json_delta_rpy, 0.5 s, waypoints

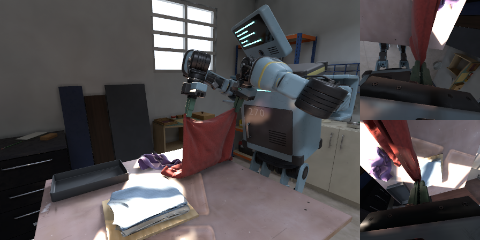R 554 -44 1193, 28 0 -96, 12 99 4, 3. L 267 -45 1182, -5 -37 -93, -1 -93 37, 4. Base. Camera 976 533 1330, -54 -81 -22, -83 56 -2

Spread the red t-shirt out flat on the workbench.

{"right": {"position": {"x": 0.7, "y": 46.6, "z": -45.3}, "rotation": {"roll": 0.1, "pitch": 1.8, "yaw": 1.1}, "grip": 0.05}, "left": {"position": {"x": 0.0, "y": 47.0, "z": -44.3}, "rotation": {"roll": 1.3, "pitch": 1.1, "yaw": -0.5}, "grip": 0.01}, "base": {"forward": -0.2, "left": -0.1, "turn_left": 0.0}}
